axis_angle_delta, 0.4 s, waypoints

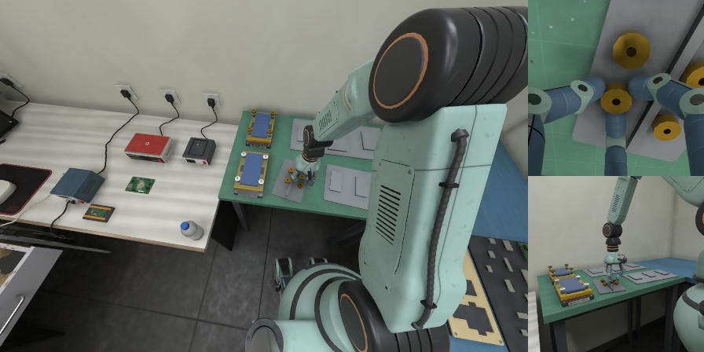R 404 44 842, 0 0 -100, 53 85 0, 23, tips 0 -19 147, 17 10 147, -17 10 147. Base. Camera 39 210 1503, 49 0 -87, -1 -100 0

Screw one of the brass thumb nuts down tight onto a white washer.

gripper: 0.5; thumb: 0.0 1.0 -0.5; index: -1.2 -0.8 -0.6; middle: 1.2 -0.7 -0.6
